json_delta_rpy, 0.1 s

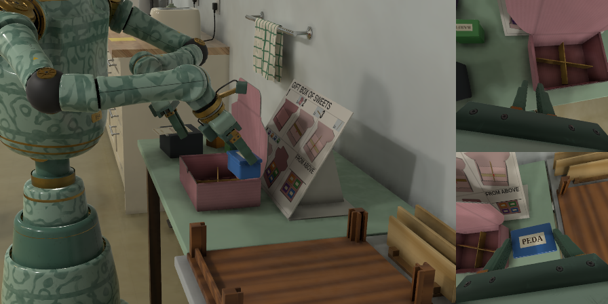R 634 -236 972, 48 36 -80, 59 -80 0, 83. L 380 68 914, 49 8 -87, 20 -98 2, 18. Base. Camera 977 -1591 1412, -26 92 -30, 96 27 1

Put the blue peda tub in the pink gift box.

{"right": {"grip": 0.67}, "base": {"forward": -22.5, "left": 7.7, "turn_left": 0.0}}
